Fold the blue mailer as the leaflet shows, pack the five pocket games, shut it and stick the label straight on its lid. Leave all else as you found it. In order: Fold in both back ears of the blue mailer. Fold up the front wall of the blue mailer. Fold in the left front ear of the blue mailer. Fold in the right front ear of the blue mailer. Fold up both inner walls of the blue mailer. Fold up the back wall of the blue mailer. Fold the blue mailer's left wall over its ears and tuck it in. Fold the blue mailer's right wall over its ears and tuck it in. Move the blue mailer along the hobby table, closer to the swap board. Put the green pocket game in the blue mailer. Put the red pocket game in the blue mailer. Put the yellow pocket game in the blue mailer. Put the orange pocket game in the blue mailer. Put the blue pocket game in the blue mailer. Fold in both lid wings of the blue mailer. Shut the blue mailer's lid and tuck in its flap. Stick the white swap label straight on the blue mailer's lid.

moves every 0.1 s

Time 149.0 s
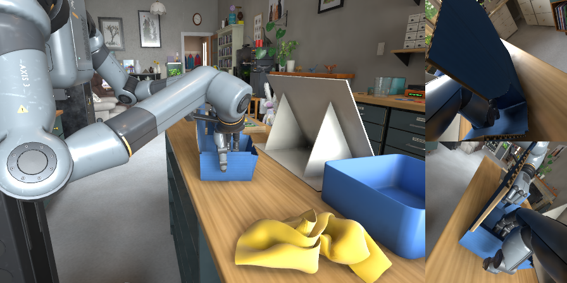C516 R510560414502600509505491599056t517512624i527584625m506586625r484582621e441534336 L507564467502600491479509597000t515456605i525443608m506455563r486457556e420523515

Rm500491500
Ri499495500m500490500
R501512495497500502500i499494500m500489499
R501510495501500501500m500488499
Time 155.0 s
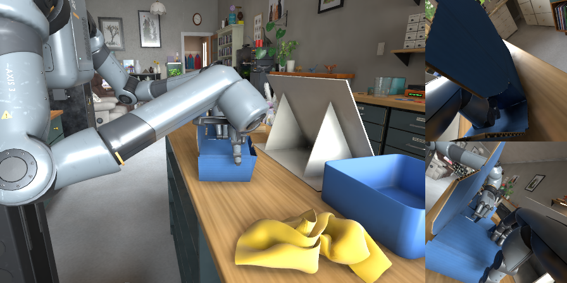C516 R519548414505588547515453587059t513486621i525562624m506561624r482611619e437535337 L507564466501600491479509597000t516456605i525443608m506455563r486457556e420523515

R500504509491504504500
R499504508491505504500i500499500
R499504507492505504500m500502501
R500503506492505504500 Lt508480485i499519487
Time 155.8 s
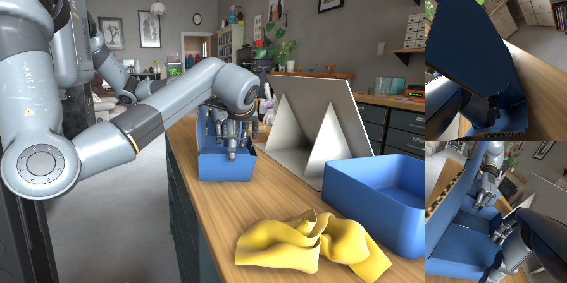C516 R518551418498597524533478592059t513486621i525562625m506562626r482611619e443535339 L507564466501600491479509597000t516456605i525442608m506455563r486457556e420523515

R500501501499501501500m500498499
Rm500498498
Rm500500498
Rm500502499
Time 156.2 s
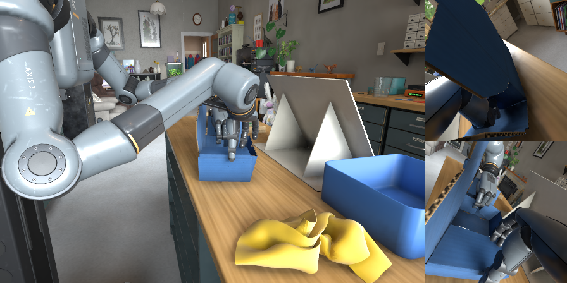C516 R518551418498597523533479592058t513486621i525562625m506560623r482611619e443535339 L507564466501600491479509597000t516456605i525442608m506455563r486457556e420523515

Rm500504500
Rm500505502
Rm500505504
R501500501499501501500m500502503
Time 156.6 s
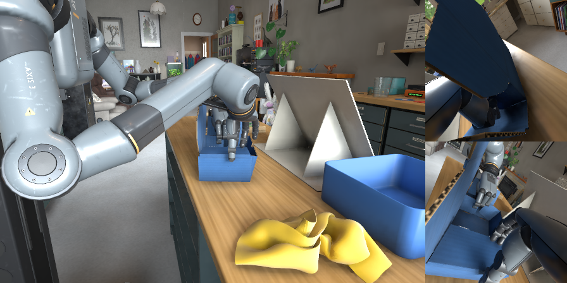C516 R518551418497597523533479592061t513486621i525562625m506565626r482611619e443535339 L507564466501600491479509597000t516456605i525443608m506455563r486457556e420523515

R501501502496504503500m500500503
R501501503495506505500m500496501
R502501503495507505500m500494499
R502501503494508506500m500493496
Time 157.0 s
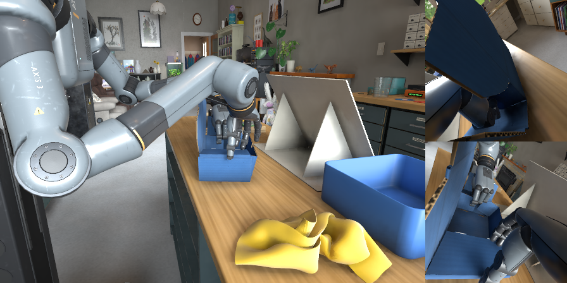C516 R519551419493598517543488590060t513485621i525562625m506562627r482611619e445535340 L507564466501600491479509597000t516456605i525442608m506455563r486457556e420523515

R502502503493511509500m500496496
R502504502494511511500t501502501m500499497
R502505502496507511500m500503498
R501505501497500508500t501504501m500506500
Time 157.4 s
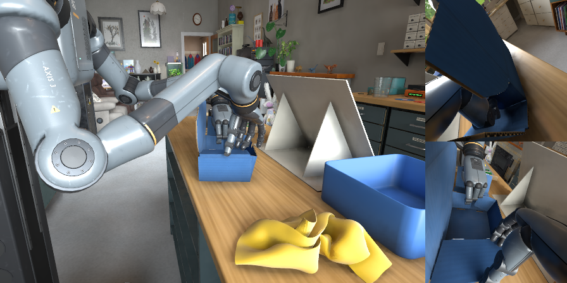C516 R519552420479597511554502584059t512485621i525562625m506560621r482611619e450535344 L507564466502600491479509597000t516456605i525442608m506455563r486457556e420523515

R501505499498490504500t501505501m500507503
R501505498498484501500t501505501m500506504
R502505497498482499500t501505501m500501503
R502505497498481498500t500498500m500497502
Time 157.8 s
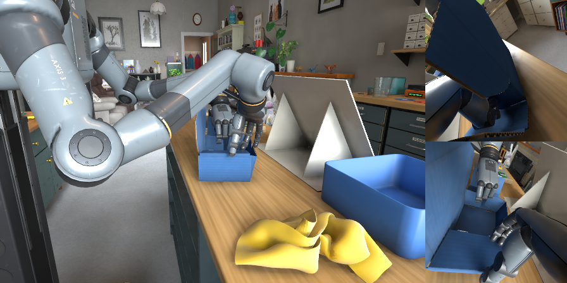C516 R519552420478597503533504594054t514491622i525562625m506562623r482611619e456532344 L507564466502600491479509597000t516456605i525442608m506455563r486457556e420523515

R501507497499481497500t500496499m500494502e511495501
R500508498499482497500t500495499m500493501r500500501
R498509498498483497500m500496502
R499505499499487497500t500499500m500503503r500499502
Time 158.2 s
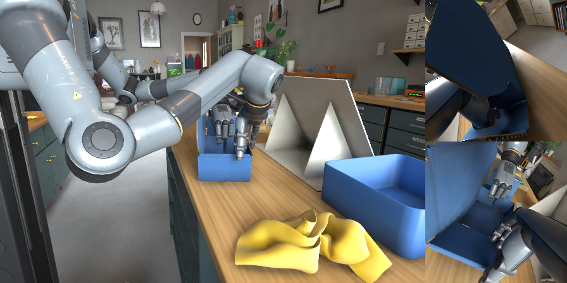C516 R520554418483599497510505599056t513486621i525561625m506555624r482612620e461529344 L507564466501600491479509597000t516456605i525442609m506455563r486457556e420523515

Rm500510503
R500501500500498500500m500512502r500498501
Rm500510500r500498499
Rm500509499r500502497
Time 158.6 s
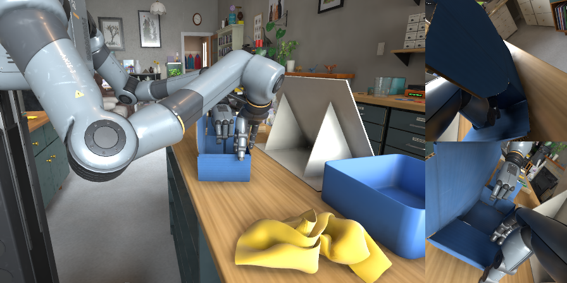C516 R520554418484599496507505600061t513486621i525561625m506566625r482610620e462529344 L507564466501600491479509597000t516456605i525442609m506455563r486457556e420523515

Rm500503498r500504496
Rm500497497
Rm500495498r500502499
Rr500499502
